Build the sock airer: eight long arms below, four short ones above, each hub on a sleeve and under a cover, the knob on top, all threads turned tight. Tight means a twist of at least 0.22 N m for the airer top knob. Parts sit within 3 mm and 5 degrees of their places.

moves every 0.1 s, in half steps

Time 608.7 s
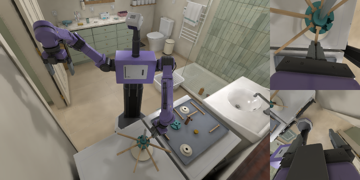C545 R407611391500600500400500496094e405598463 L541717356474596488456499590007e556614430

L501516502
L499516503500498500500
L499514503
hold
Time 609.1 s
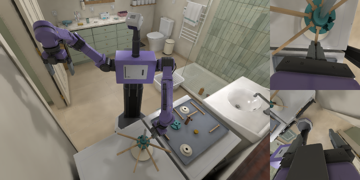C545 R407611391500600500400500496094e405598463 L541720356474596488456499590007e556615429

hold
L500502500
hold
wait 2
L500500500500500500515
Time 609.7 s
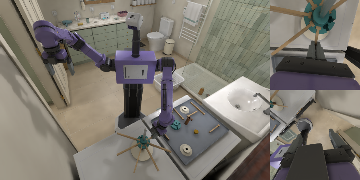C545 R407611391500600500400500496094e405598463 L541720357474596488456499590007e556615429

hold
hold
hold
L500494500
L500482500
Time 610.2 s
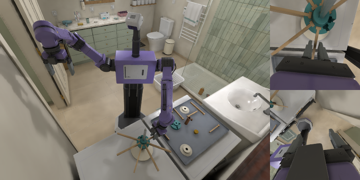C545 R407611391500600500400500496094e405598463 L541720356474596488456499590022e556615429

L502466499
L502452499
L505444493500494500493
L512442480501486497500
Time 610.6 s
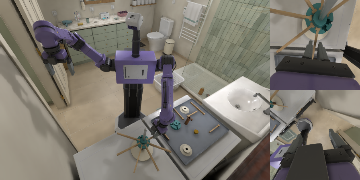C545 R407611391500600500400500496094e405598463 L541714356474596488455499589015e556612431

L523450466501478497500e504494504
L534464456501468497500e511504495
L538480456501464497500
L536492464501466497500
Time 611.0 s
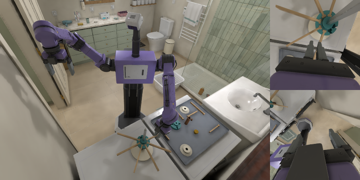C545 R407611391500600500400500496094e405598463 L545708350477596485443499582015e556612431

L526500476500476500500
L513502487500486500500
hold
hold
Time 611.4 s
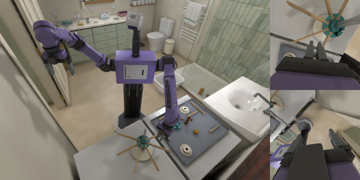C545 R407611391500600500400500496094e405598463 L548708347479596483434499575015e557614430

hold
hold
B500500502
B500500510
B500500521
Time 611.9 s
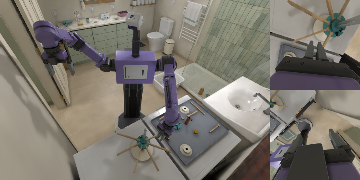C545 R408611390500600500400500495094e406598462 L550708348480596483433499575015e557614430

L504500500 B500500532
R506498499 B500500542
L507500501 B500500552
R506498499 B500500560
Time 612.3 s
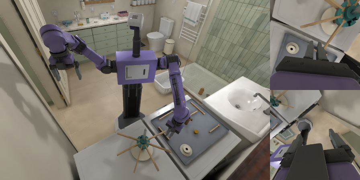C545 R422611379500600500401500483094e411598450 L568708354482596480425499566015e565614437

B500500566
B500500572
R503500501 B500500577
L503500501 B500500579
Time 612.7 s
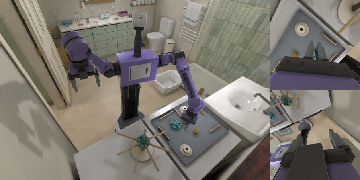C545 R451611364500600500407500463094e425598432 L598708370486596477413499549015e578614451

R503500501 B500500580
B500500580
B500500579
B500500575
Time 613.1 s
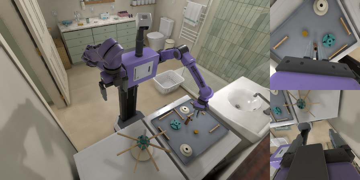C545 R485611355500600500419500442094e444598414 L627708396492596474404499527015e588614470

B500500570
B500500564
B500500557
L497498499 B500500548
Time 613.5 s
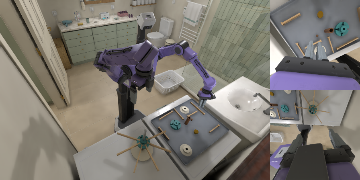C545 R514611354500600500431500427094e462598404 L645708422497596473400499508015e593614486

R496500500 B500500538
B500500527
R495500498 L496500497 B500500517
R495500498 L496500496
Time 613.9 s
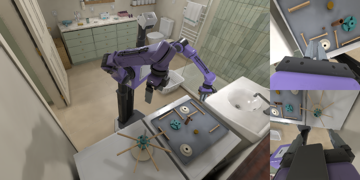C545 R527611355500600500438500421094e471598401 L652708434499596473400499499015e594614494

hold
hold
hold
hold
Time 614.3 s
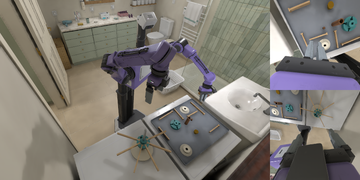C545 R527611355500600500438500421094e471598400 L651708434500596473400499499015e594614494

hold
L507504501500494500500
L515508504500488500500
L527520509500476500500
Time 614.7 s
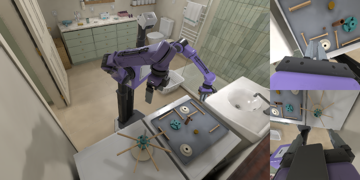C545 R527611355500600500438500421094e471598400 L652708434500596473400499496015e594614494

L540536513497464499500
L549564522497450499500
L556588527496442497500
L551610530496444497500
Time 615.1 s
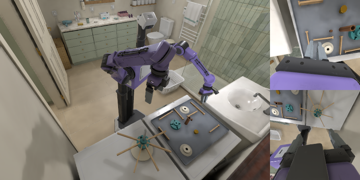C545 R527611355500600500438500421094e471598400 L659716437506596473404499474015e597619492

L542618530496450496500
L531614525496462496500
L519602520496472497500
L511578512
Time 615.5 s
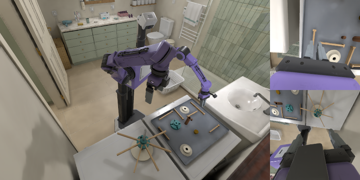C545 R527611355500600500438500421094e471598400 L665734440514595473412500452015e601629489

L504556507
L502532504499496498500
hold
hold
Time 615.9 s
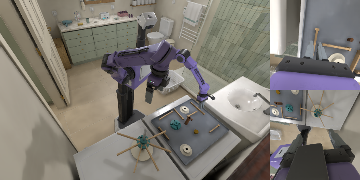C545 R527611355500600500438500421094e471598400 L666741441515595473414500449015e603633488

hold
hold
L500510500
L497522499
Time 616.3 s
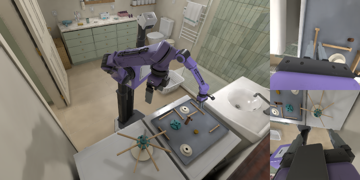C545 R527611355500600500438500421094e471598400 L665741441516595473414500449015e603633488

L497538499
L497548499
L498548501
L500540500
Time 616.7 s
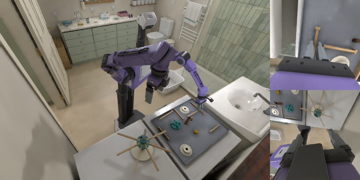C545 R527611355500600500438500421094e471598400 L665748441516595473414500449015e604638488

hold
hold
L500504500
L500502500502500499485
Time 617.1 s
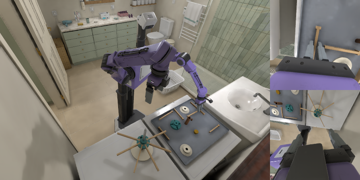C545 R527611355500600500438500421094e471598400 L665751441516595473414500449015e605640488

hold
hold
L500500500500500500500
hold
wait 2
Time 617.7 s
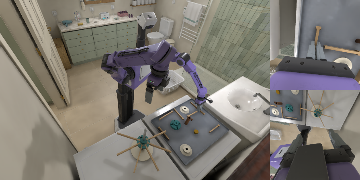C545 R527611355500600500438500421094e471598400 L665751441516595474414500449007e605640487

L500486500
L500472500
L500450500
L498436501500502500500
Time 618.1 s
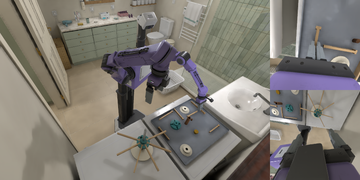C545 R527611355500600500438500421094e471598400 L665746441516595474414500449007e604638488

L493436504501512502500
L486440507504526503500
L472448516506552504500
L460450523508578503500
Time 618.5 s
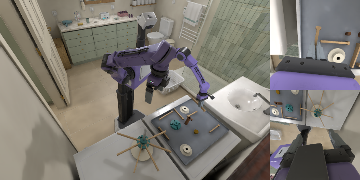C545 R527611355500600500438500421094e471598400 L663737442511596473407501464007e603630490

L446452527511604504500
L438456529513620503500
L436458528512630501500
L437462525511632499500
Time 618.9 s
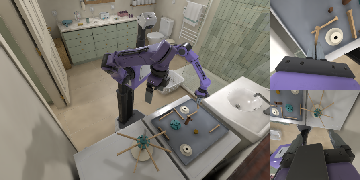C545 R527611355500600500438500421094e471598400 L654730447495597478403501525007e605623496

L440466524510634497500
L441468521509636495500
L443470520506636495500
L445470515504636496500
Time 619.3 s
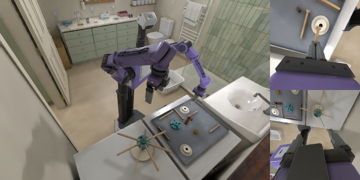C545 R527611355500600500438500421094e471598400 L644725450486598489444501583007e605618500

L447472511504636496500
L450474507503634496500
L453474504501634497500
L453474501501634497500
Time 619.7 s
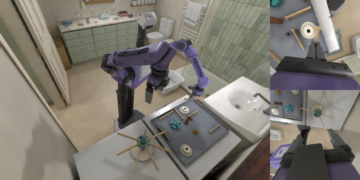C545 R527611355500600500438500421094e471598400 L637721451485599502514500599007e604615502

L455476496499634498500
L456476493499634498500
L459476489500634500500
L459476485500634500500
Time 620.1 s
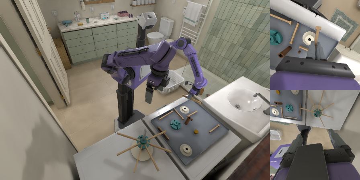C545 R527611355500600500438500421094e471598400 L630717450491599510576500565007e602613503

L461478480503634501500
L463478476503634501500
L465478471504632500500
L468478467504630500500
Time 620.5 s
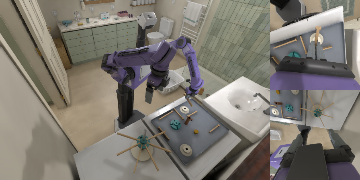C545 R527611355500600500438500421094e471598400 L624714446500599516600500498007e601612503

L469480466504622500500
L474484466504610498500
L479488472504586498500
L486492478504560498500
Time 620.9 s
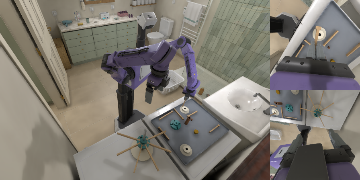C545 R527611355500600500438500421094e471598400 L620711441510598515583500444007e601612502

L491494487502534499500
hold
hold
L500500500
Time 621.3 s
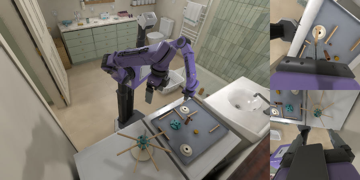C545 R527611355500600500438500421094e471598400 L619711440512598515577500436007e601612502

L500500500500502500500
hold
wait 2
B500500495
B500500485
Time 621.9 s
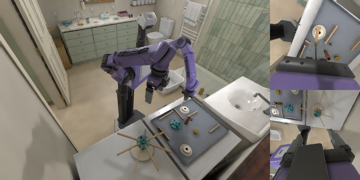C545 R527611355500600500438500422094e470598401 L619711440512598515576500435007e601612502

B500500473
R495500498 B500500462
L496498497 B500500453
B500500444
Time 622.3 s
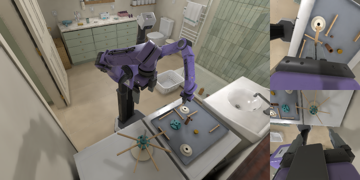C545 R511611354500600500430500428094e460598405 L612711428513598513569500428007e600612492

R496500500 B500500437
B500500431
L497500499 B500500426
B500500422
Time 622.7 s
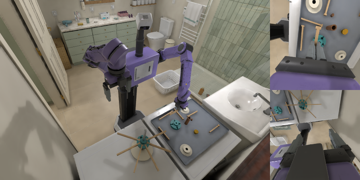C545 R481611356500600500417500444094e441598416 L595711408516598510553501415007e596612473

B500500419
B500500419
B500500420
B500500423
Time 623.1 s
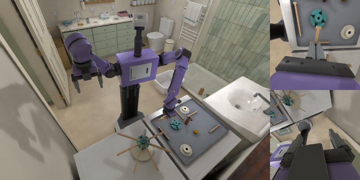C545 R446611366500600500406500465094e422598434 L569711389518598506531501405007e586612452

B500500427
B500500433
B500500440
L503500501 B500500448
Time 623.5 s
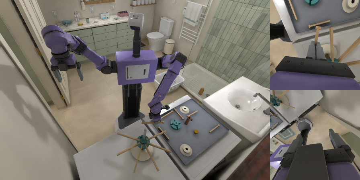C545 R420611381500600500401500485094e410598452 L545711379519598503511500401007e574612437

B500500457
B500500466
R504498500 L504500500 B500500477
B500500489
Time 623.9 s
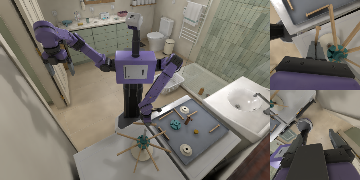C545 R407611391501600500400500496094e405598463 L532711376519598501501500400007e567612430

R505500497 L504500500
hold
hold
hold
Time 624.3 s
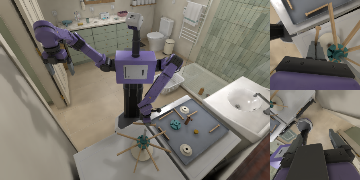C545 R407611391500600500400500496094e405598463 L532711375519598501500500400007e567612430

hold
L498500501500502500500
L497498499500508500500
L492498497499518498500
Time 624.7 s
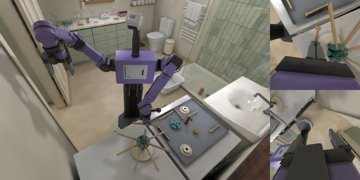C545 R407611391500600500400500496094e405598463 L532711376519598500499500400007e567612430

L484494495499536498500
L471492492500558496500
L460490487498580492500
L448490481495598491500
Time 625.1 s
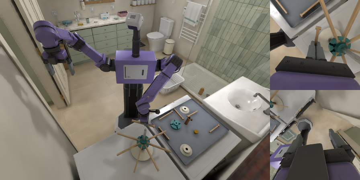C545 R407611391500600500400500496094e405598463 L528710374520598495474501404007e566613429

L440492474493608490500
L435494470491610491500e502520486
L437500469491598491500
L445506472490582494500
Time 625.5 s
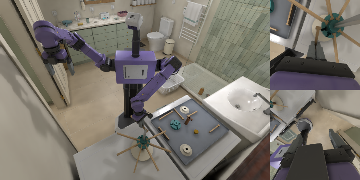C545 R407611391500600500400500496094e405598463 L519709370518596480426500433007e565615428

L460512478491558496500
L472516485495536498500
L485514492497520499500
L494508496
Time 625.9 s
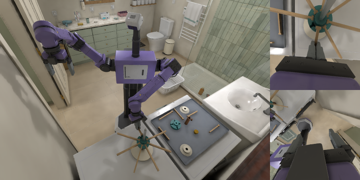C545 R407611391500600500400500496094e405598463 L513711367514595473411500455007e565618426

hold
hold
hold
L503506496
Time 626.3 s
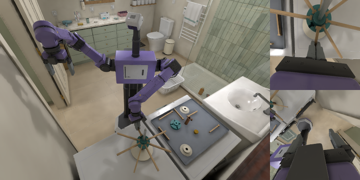C545 R407611391500600500400500496094e405598463 L513711367514595472410500456007e565618426

L504512491501498502500
L504518491
L503520492
L503518496
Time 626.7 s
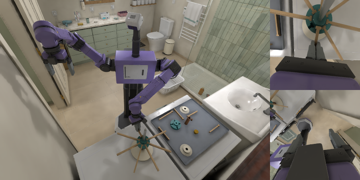C545 R407611391500600500400500496094e405598463 L513714366513595473410500456007e565620425

L501516497
L500514500
L500512500
L500510500
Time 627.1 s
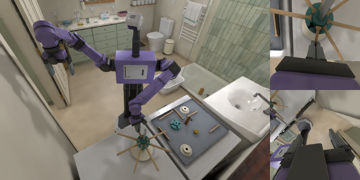C545 R407611391500600500400500496094e405598463 L513716366513595473410500455007e564621424

L500508500
hold
L501506502501500502500
hold
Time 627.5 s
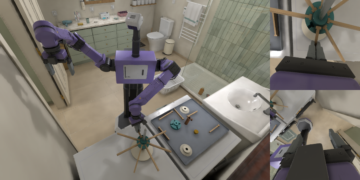C545 R407611391500600500400500496094e405598463 L513717366513595473410499455007e564622424

hold
hold
hold
hold
L500504500
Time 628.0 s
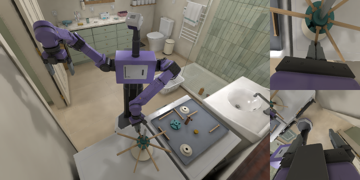C545 R407611391500600500400500496094e405598463 L513717366513595473410499455007e564622424

L500508500
L500512500
L500514500
L500516500
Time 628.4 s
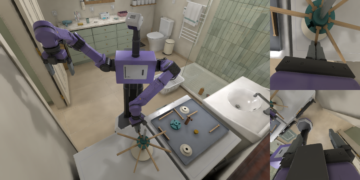C545 R407611391500600500400500496094e405598463 L513719366513595473411499455007e564622423

L500514500
L500510500
hold
hold
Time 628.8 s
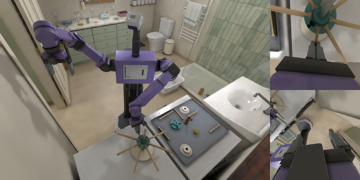C545 R407611391500600500400500496094e405598463 L513721366513595473411499455007e563623423

hold
L500500500500500500515
hold
hold
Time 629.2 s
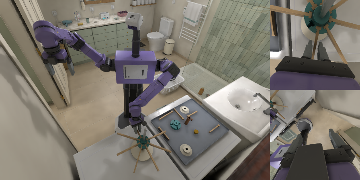C545 R407611391500600500400500496094e405598463 L513721366513595473411499455022e563623423

hold
L500498500
L500488500
L500474500
L503458501e515484508
L506444504503498501493
